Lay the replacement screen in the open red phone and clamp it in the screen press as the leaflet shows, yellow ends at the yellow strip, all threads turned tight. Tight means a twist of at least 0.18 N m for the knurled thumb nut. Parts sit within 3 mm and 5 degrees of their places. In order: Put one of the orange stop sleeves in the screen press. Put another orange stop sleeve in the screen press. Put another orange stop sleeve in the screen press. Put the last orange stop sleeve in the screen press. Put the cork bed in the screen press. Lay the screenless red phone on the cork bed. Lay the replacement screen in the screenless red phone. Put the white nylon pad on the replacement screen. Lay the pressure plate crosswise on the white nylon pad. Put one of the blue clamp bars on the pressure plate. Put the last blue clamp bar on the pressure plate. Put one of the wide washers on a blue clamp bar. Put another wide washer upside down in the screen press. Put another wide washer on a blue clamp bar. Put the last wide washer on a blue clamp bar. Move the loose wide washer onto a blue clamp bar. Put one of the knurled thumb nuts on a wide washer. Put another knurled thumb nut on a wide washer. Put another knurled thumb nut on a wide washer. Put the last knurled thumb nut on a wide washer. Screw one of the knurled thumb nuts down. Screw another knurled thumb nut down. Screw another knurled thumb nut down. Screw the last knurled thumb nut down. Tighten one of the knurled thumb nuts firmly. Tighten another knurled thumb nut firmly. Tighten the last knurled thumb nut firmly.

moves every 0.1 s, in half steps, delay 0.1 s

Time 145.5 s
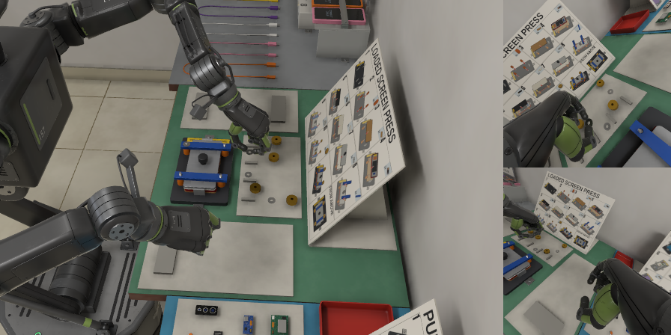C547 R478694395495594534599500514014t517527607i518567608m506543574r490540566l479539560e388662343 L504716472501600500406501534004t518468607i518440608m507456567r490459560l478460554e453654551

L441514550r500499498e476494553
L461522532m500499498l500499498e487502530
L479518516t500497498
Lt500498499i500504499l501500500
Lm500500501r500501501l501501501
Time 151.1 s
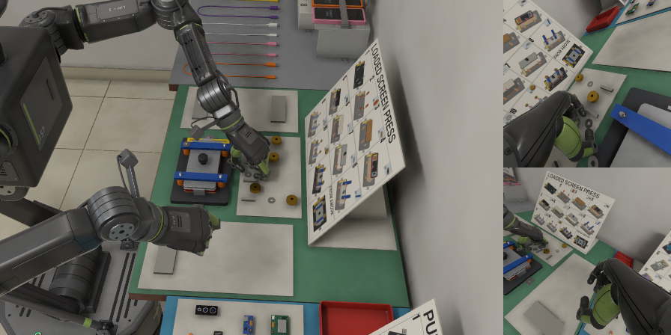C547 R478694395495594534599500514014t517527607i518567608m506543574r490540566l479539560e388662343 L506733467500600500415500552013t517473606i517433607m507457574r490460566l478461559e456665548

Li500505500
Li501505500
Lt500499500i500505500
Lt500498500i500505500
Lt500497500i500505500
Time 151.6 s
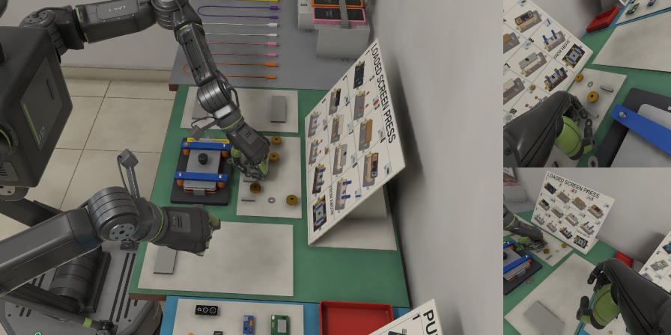C547 R478694395495594534599500514014t517527607i518567608m506543574r490540566l479539560e388662343 L506733467500600500415500552005t517468606i518439608m507457574r490460566l478461559e456665548

Lt500497500i500505500
Lt501500499i501502499
Lt501497498i501504498m500500497r500500497l501500498
hold
Lt500495498i500504498m500500497r500500497l501499497
Lt500496498m500500497r500500497
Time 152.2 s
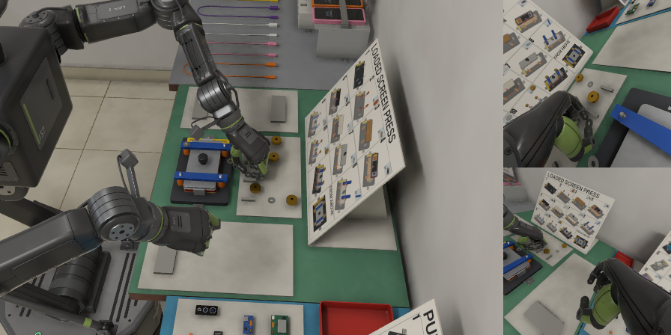C547 R478694395495594534599500514014t517527607i518567608m506543574r490540566l479539560e388662343 L506733467500600500415500552004t518468606i518441608m507457572r490460564l479461558e456665548

Li501505498m500500497r500500497l500500498
Lm500500497r500500497l500500498
hold
L498492501m500500497r500499498l500499498
L498484501
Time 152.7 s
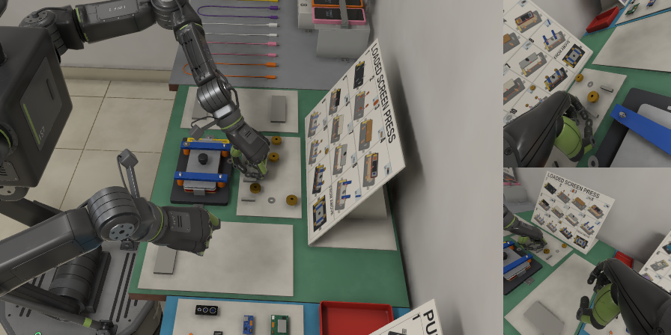C547 R478694395495594534599500514014t517527607i518567608m506543574r490540566l479539560e388662343 L506733467500600500415500552004t518467606i518441608m507456568r490460560l479460554e456665548

L498478501
L499476503m500499499r499499499l500499499
L499472503e497482499
L498470501e496478500
L498480501
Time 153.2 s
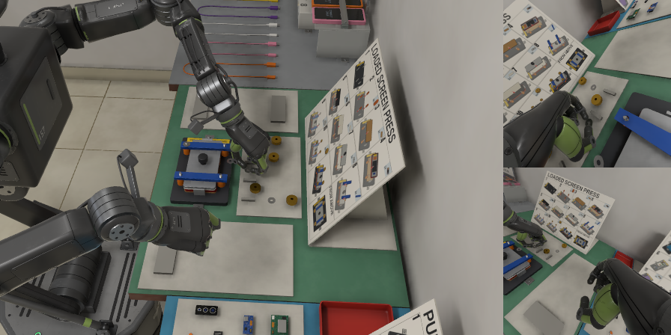C547 R478694395495594534599500514014t517527607i518567608m506543574r490540566l479539560e388662343 L506728467500600500415500552004t518467607i518441608m507456565r490458558l478459553e455662549

hold
L499496503
hold
L498494501
L498474501
L496454502
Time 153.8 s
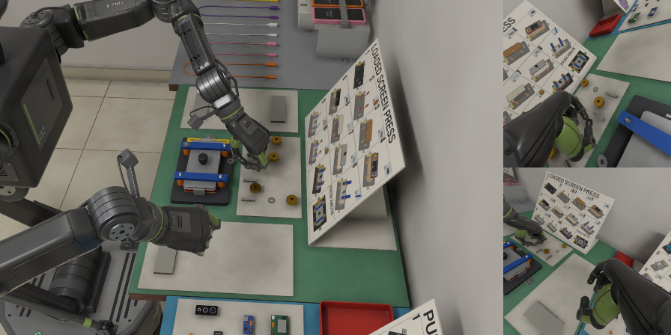C547 R478694395495594534599500514014t517527607i518567608m506543574r490540566l479539560e388662343 L506725467500600500415500552004t518467607i518441608m507456565r490458558l478458553e455660549

L482454501
L463464495
L437480488
L414492483e494476501
L403500480e495478496
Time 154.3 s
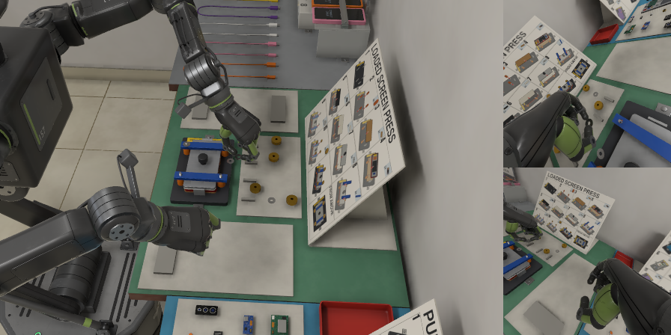C547 R478694395495594534599500514014t517527607i518567608m506543574r490540566l479539560e388662343 L496716465500600500415500552004t518467607i518441608m507456565r490458558l478458553e453653550

L399504481e497482490
L402504482e499486485
L411506482e502490478
L433514486
L458522493
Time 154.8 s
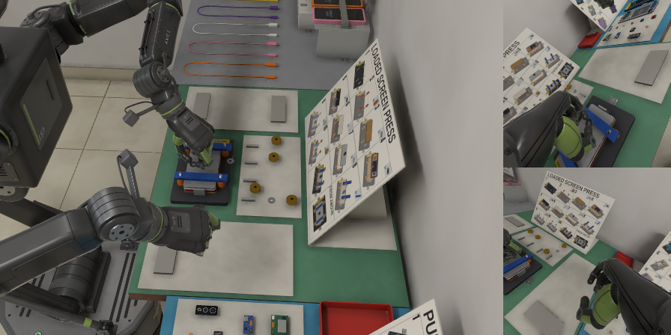C547 R478694395495594534599500514014t517527607i518567608m506543574r490540566l479539560e388662343 L472717459501600500415501552004t518467607i518441608m507456565r490458558l478458553e452649547

L478516498
hold
hold
hold
L499500503
L498502501
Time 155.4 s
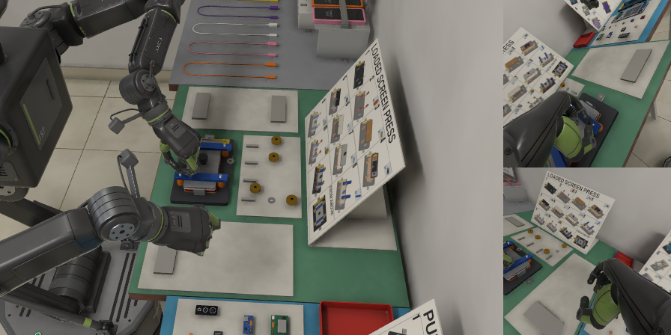C547 R478694395495594534599500514014t517527607i518567608m506543574r490540566l479539560e388662344 L466720458500600500415500552004t518467607i518441608m507456565r490458558l478458553e453651545

L496504502
L496504502
L499504503
L499504503
L499504503
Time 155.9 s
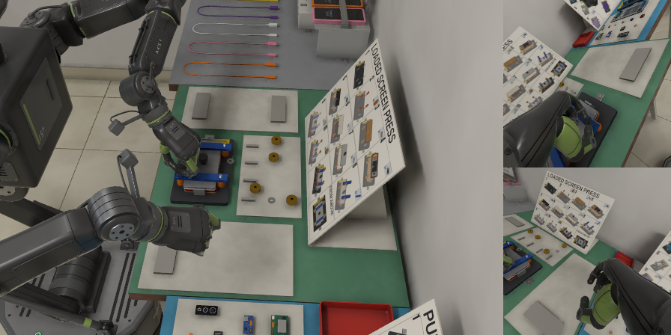C547 R478694395495594534599500514014t517527607i518567608m506543574r490540566l479539560e388662344 L466722458500600500415500552004t518467607i518441608m507456565r490458558l478458553e454652545

L498506501
L498506501
hold
hold
hold
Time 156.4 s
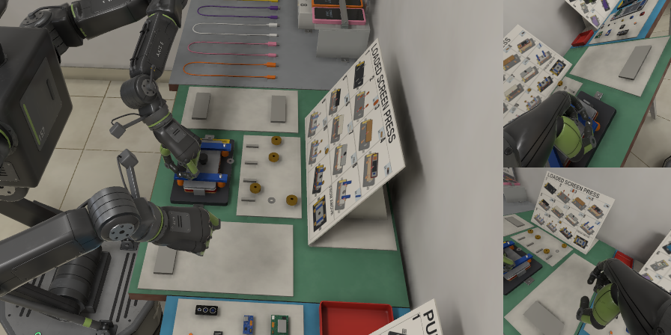C547 R478694395495594534599500514014t517527607i518567608m506543574r490540566l479539560e388662344 L466723458500600500415500552004t518467607i518441608m507456565r490458558l478458553e454653545

Rt499494501i499506500 Lt500498499i500503499
Lt500499500i500501500
Rt499495500 Lt500503501i500498500
Lt500505501i500495500
Rt500500499 Lt500507501i499491500m500501502r500500502l500500501
Lt500504500i499493499m500501505r500501504l500502504
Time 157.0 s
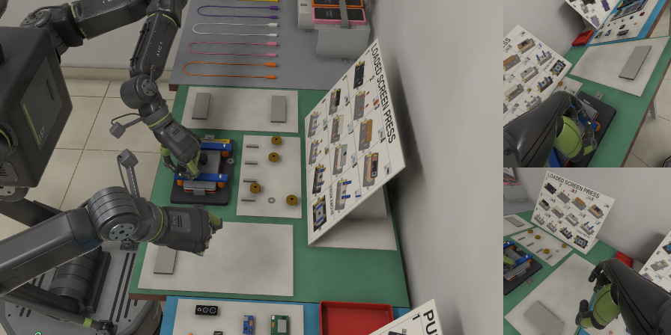C547 R478694395495594534599500514023t516521607i517573608m506543574r490540566l479539560e388662344 L466723458500600500415500552009t517471608i518437609m507456565r490458558l478458553e454653545

Lt500502499m500500506r500500504l500501503
Lm499500506r500500504l501502503
Lm499500504r500500502l501501503
Li500501500m500500503r500500502l501501503
L497488504r500500502
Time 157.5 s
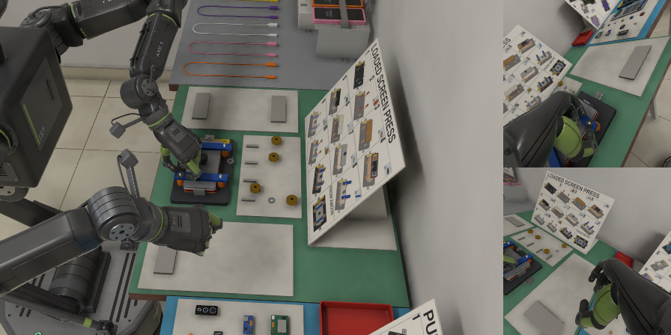C547 R478694395495594534599500514022t516521607i517573608m506543574r490540566l479539560e388662344 L466723458500600500415500552015t518474607i517432608m506457573r490459563l479461558e454653545

L497468504m500500501
L511460499500492500500l500500501
L535470493500478500500r500501501e498480479
L563484487500464500500e503488460
L585494481500450500500e508500443
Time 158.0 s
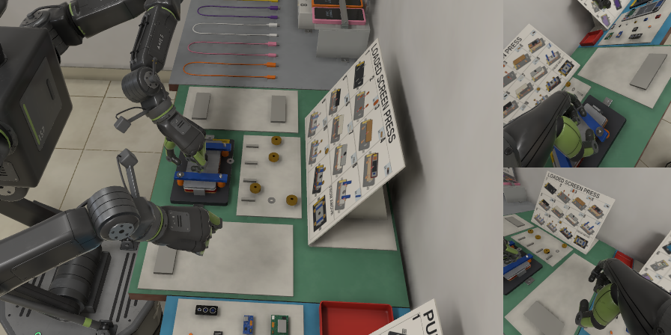C547 R478694395495594533599500514022t516521607i517573608m506543574r490540566l479539560e388662344 L472716457500600500409500542014t518474607i517433608m506457574r490459566l478461560e453649543

L596500480499442498500e510510429
L598500479499440498500e509516423
L598500479499440498500e506520413
L598500479501440497500e503538408
L590500481501444497500e501560409
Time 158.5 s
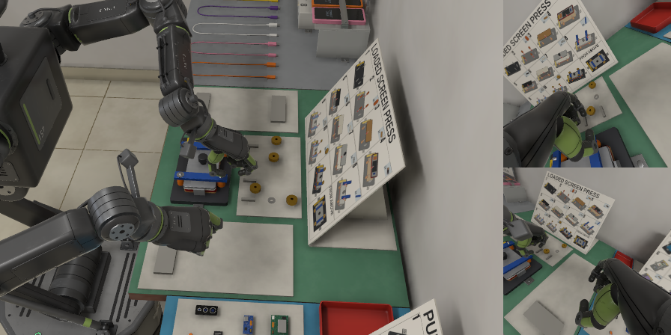C547 R478694395495594533599500514022t516521607i517573608m506543574r490540566l479539560e388662343 L499717451500600500401500488014t518474607i517433608m506457574r490460566l478461560e455652524

L574504485499454498500e495560419
L562506489499462498500e488556418
L552512490501468497500e478554417
L536536495501478497500e477556433
L519548497501488497500e483552455
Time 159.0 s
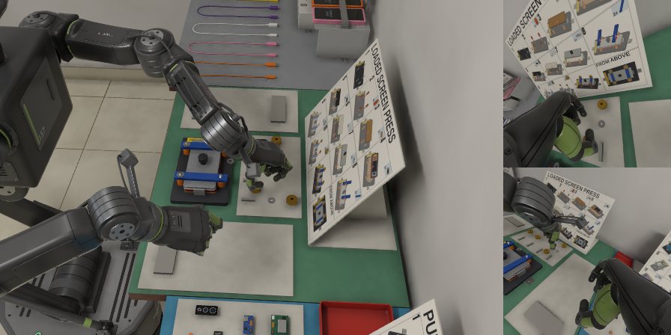C547 R478694395495594533599500514022t516521607i517573608m506543574r490540566l479539560e388662343 L517720447499600500413499451014t518474607i517433608m506457574r490460566l478461560e453667501

L507528501e490526478
L501506502499498498500
hold
hold
L496516505
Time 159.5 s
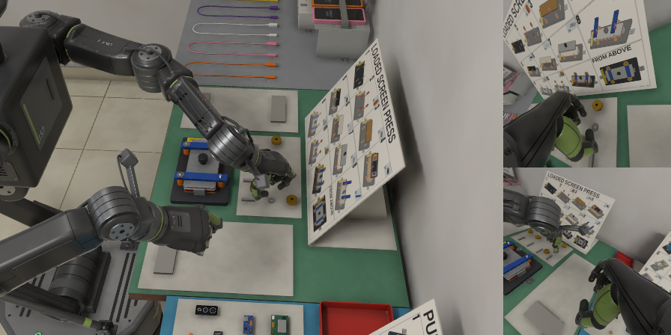C547 R478694395495594533599500514022t516521607i517573608m506543574r490540566l479539560e388662344 L519725446500600500415500448014t518474607i517433608m506457574r490460566l478461560e450673495

L496534505
L496536505
L496526502e496526497
L497512504
hold
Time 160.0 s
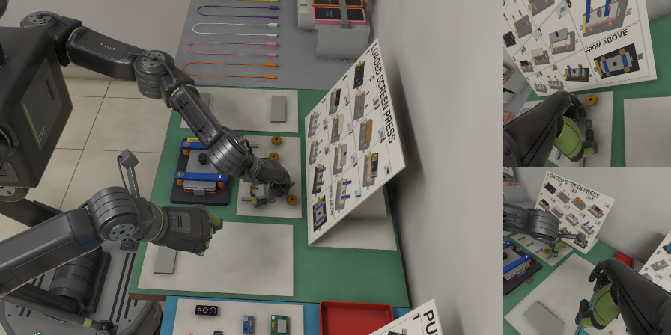C547 R478694395495594534599500514022t516521607i517573608m506543574r490540566l479539560e388662344 L519733447500600500415500448014t518474606i517433607m506457574r490460566l478461560e451678496

hold
Li500499501
Lt500495500i500504501
hold
Li500505500
Lt500498500i501505500
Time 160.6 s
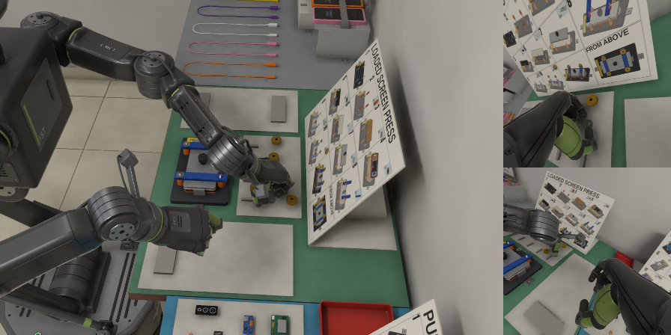C547 R478694395495594534599500514022t516521607i517573608m506543574r490540566l479539560e388663344 L519733447500600500415500448009t518470607i517435608m506457574r490460566l478461560e451678496

Lt500498500i501505500
L496500500t500498500i501505500
Lt500497500i500505500
Lt500497500i500505500
Lt500500499i500501499
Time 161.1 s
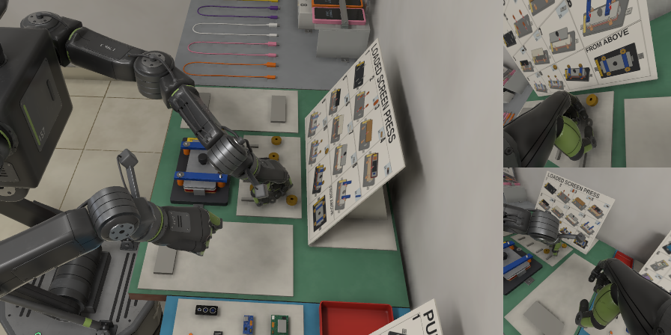C547 R478694395495594534599500514022t516521607i517573608m506543574r490540566l479539560e388663344 L519733447500600500415500448004t517468607i518441608m506457574r490460566l478461560e451678496

Lt501498498i501503498m500500498r500500498l501499498
Lm500500497r500500497
Lt500496498i500504498m500500497l501500497
Lm500500497r500500497l500500498
Lm500500497r500500497l500500498
Lm500500497l500500498
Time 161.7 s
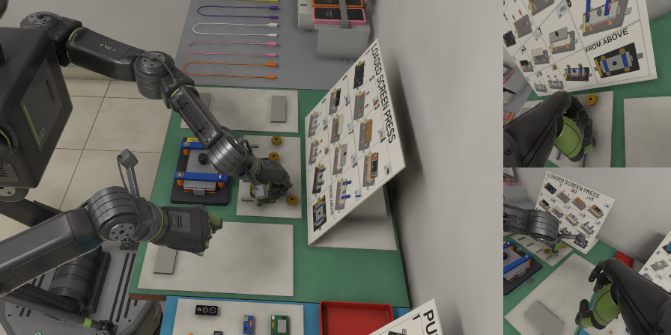C547 R478694395495594534599500514022t516521607i517573608m506543574r490540566l479539560e388663344 L519733447500600500415500448004t518467606i518440607m506457570r490460563l479461557e451678496

Lm500500497r500500497l501499498
L498492501
L498484501m500500497r500499498l500499498
L499476503
L497474504499500498500t500498499i501504499m500499499r500499499
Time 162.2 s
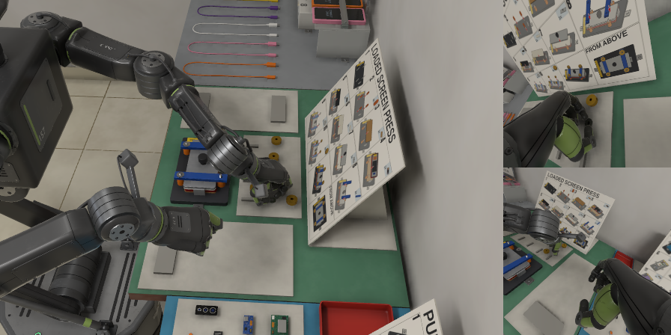C547 R478694395495594534599500514022t516521607i517573608m506543574r490540566l479539560e388663344 L519732447500600500415500448004t518467606i518440608m506456566r490460559l479459554e451678496

L497472504i501503499m500499501r500499500
L497470504m500500502r500499501l500500501
L499480503m500500502
L498492501r500500501
hold
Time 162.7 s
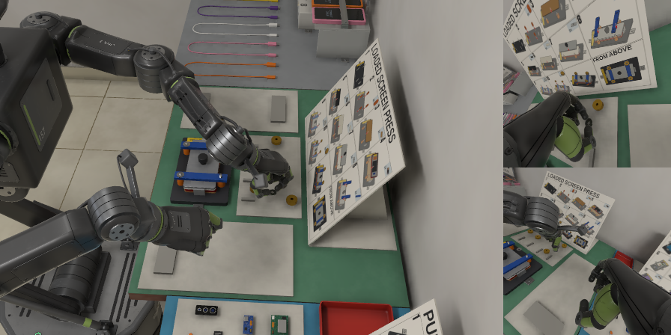C547 R478694395495594534599500514022t516521607i517573608m506543574r490540566l479539560e388663344 L519725447501600500415501448004t518467607i519441608m506456567r490458559l478459554e451675497

hold
L497474504
L495452503
L480452509500502500500
L460464515500504500500
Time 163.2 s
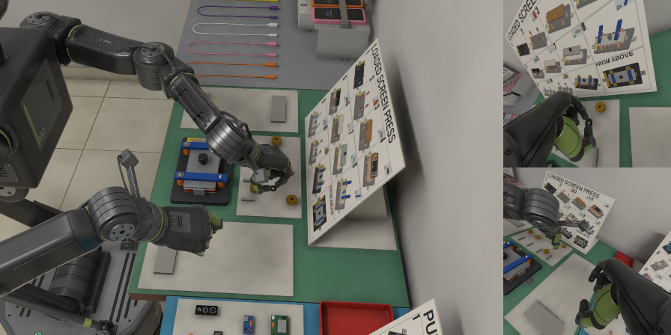C547 R478694395495594534599500514022t516521607i517573608m506543574r490540566l479539560e388663344 L519720447501600500415501448004t518467607i519441608m506456567r490459560l478459554e451672497

L438480524500504500500
L419494532500506500500e522492575
L408504536501508502500i500504498m500500501l501501501e517498570
L403506536501508502500t500497498i500505498l501500500e511494562
L420514529499508503500m500500499r500500499e506490545
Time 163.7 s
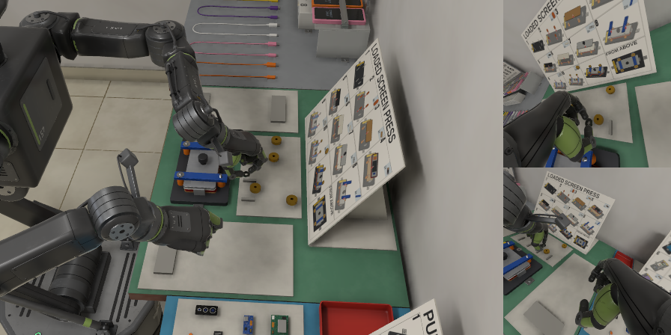C547 R478694395495594534599500514022t516521607i517573608m506543574r490540566l479539560e388662343 L498716454502600500411501454004t518467607i518441608m506456567r490459560l479460554e458669519

L445524520t500496498m500500498l500499499e503494526
L470520512501502502500m500500498r500499498l500500499
Lt500498499i501504498l500500499
L496500502r499500500
Lm500500501r500501501l500500501
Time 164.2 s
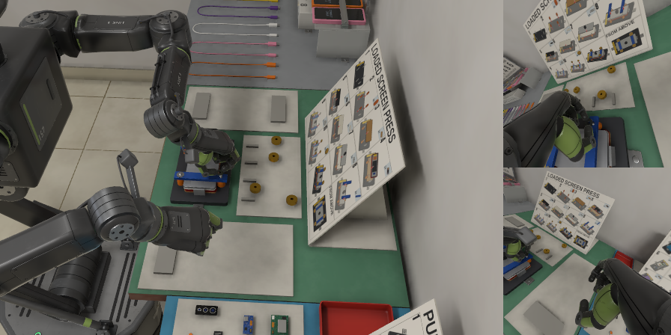C547 R478694395495594534599500514022t516521607i517573608m506543574r490540566l479539560e388662344 L488720457501600500410501456004t518467607i518441608m506456566r490458558l478459553e458668523

Lm500500502r500501502
L499498503
L501500502
hold
L498500501
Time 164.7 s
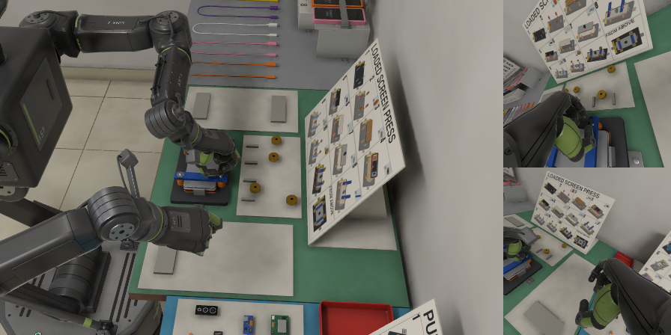C547 R478694395495594534599500514022t516521607i517573608m506543574r490540566l479539560e388662344 L489721457501600500410501456004t518468607i518441608m506456567r490459560l478459554e458668523

L498502501
L498504501
L499504503
L499504503
L498506501
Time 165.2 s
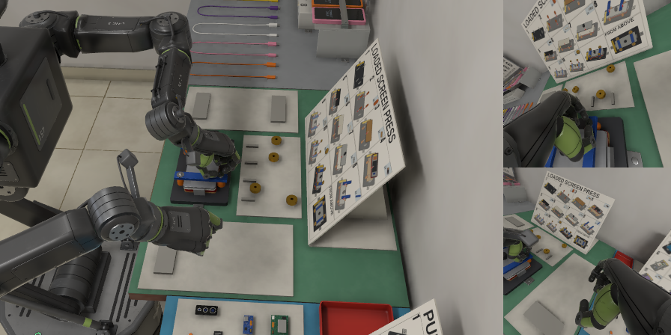C547 R478694395495594534599500514022t516521607i517573608m506543574r490540566l479539560e388662344 L489722457501600500410501456004t518468607i518441608m506456567r490459560l478459554e458669523

L498506501
L496504502
hold
hold
Li500503498l501501501
Lt500499499i500502499
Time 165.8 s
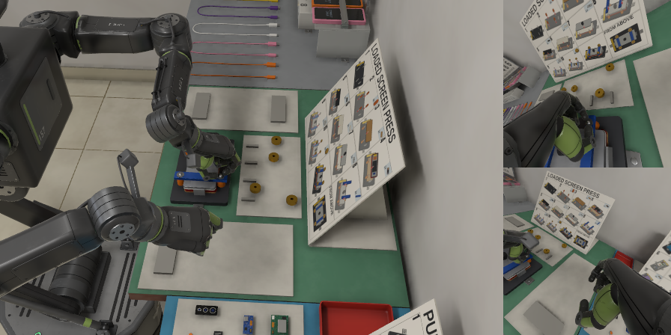C547 R478694395495594534599500514022t516521607i517573608m506543574r490540566l479539560e388662344 L489723457501600500410501456004t518468607i518441608m506456567r490459560l478459554e458670523

Lt500501500i500499500l500499500
Lt500503501i500497500l500499499
Lt500506501i500495500
L499498503t499511501i498487500m500500502r500500502l500501501
Lm500501504r500501503l500502503
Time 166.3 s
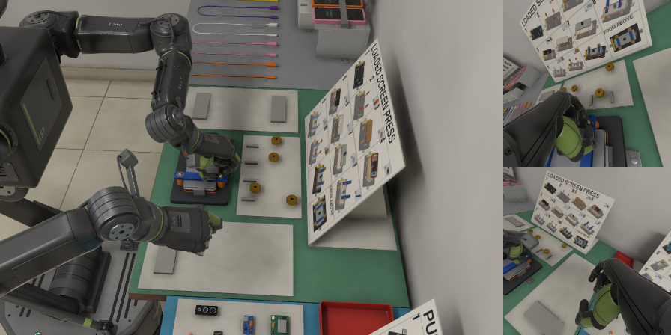C547 R478694395495594534599500514022t516521607i517573608m506543574r490540566l479539560e388662343 L488723457501600500410501456009t517470607i518438608m506456567r490459560l478459554e458670523

Lm500501505r500501504l500501504
Lt500502499m500500504r500501503l501501503
Lm500500503r500500502
Lt500500499r500500502l501500501
Lm500500501l500500501
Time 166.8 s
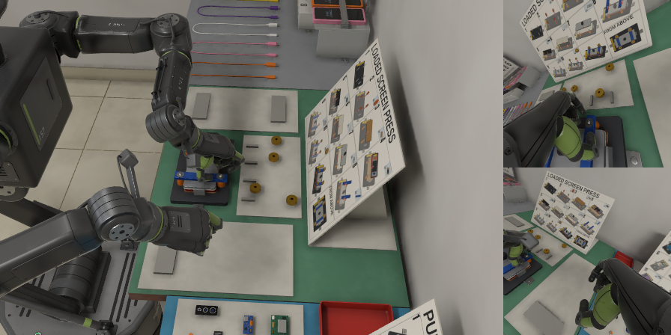C547 R478694395495594534599500514022t516521607i517573608m506543574r490540566l479539560e388662344 L489723457501600500410501456023t517480607i516427608m506457574r490460565l479461559e458670523

hold
L498484501
L499464503
L512460518500506500500
L532472539500514500500
L556486566500524500500
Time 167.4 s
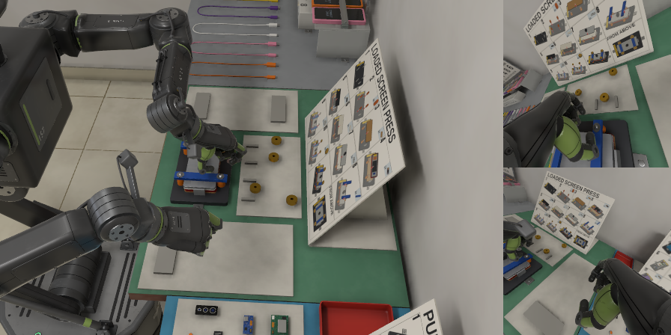C547 R478694394495594534599500514022t516521607i517573608m506543574r490540566l479539560e388662344 L492717461501600500408501461023t517479607i516427608m506457574r490460566l479461559e458666528

L572496584500530500500e494494594
L580502593498534501500
L580500593498536501500
L579502592499534498500
L579508589499534498500
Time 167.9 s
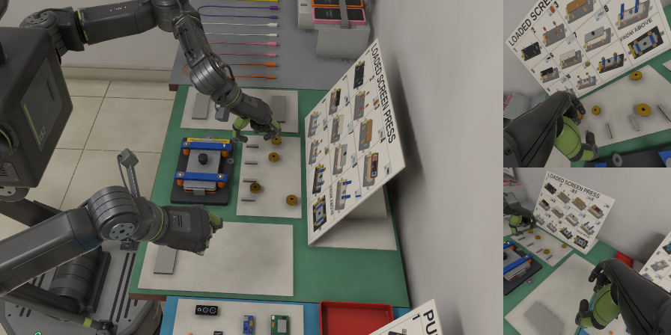C547 R478694395495594533599500514022t516521607i517573608m506543574r490540566l479539560e388663344 L512717483500600500401500489023t517479607i516427608m506457574r490460566l479461559e456667549

L560524570499526498500e487518543
L532544539499514498500e493522522
L511538517e500522504
L503516505e500506500
L498500501500500500500e501498497
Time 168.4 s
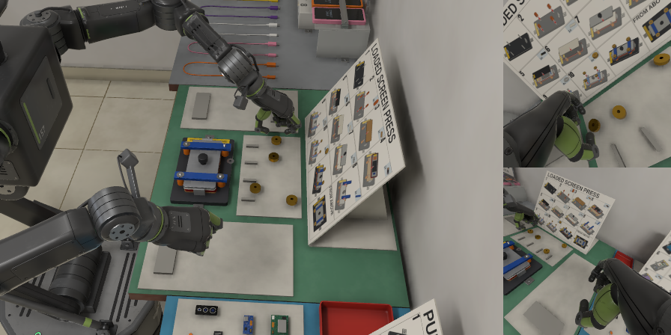C547 R478694395495594533599500514022t516521607i517573608m506543574r490540566l479539560e388662343 L523725496500600500400500505023t517479607i516427608m506457574r490460566l479461559e453672559

Le503504496
hold
L499500503
hold
hold
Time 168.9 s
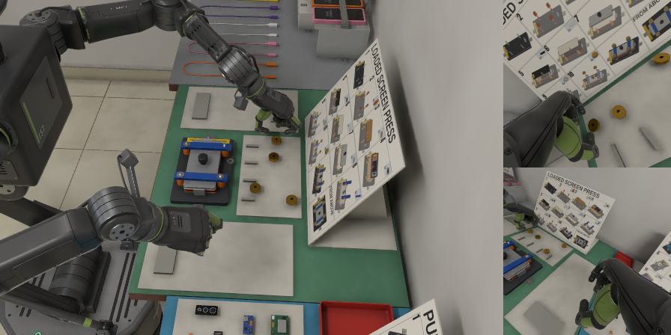C547 R478694395495594533599500514022t516521607i517573608m506543574r490540566l479539560e388662343 L523725496500600500400500505023t517479607i516427608m506457574r490460566l479461559e453673559

L498474501t501495500i501506500
L496454502500502500500
L489456497500514500500
L484472491500530500500t499501499i500501499
L475486484500546500500t499500499i500503498m500500498r500500499l500500499e489494522
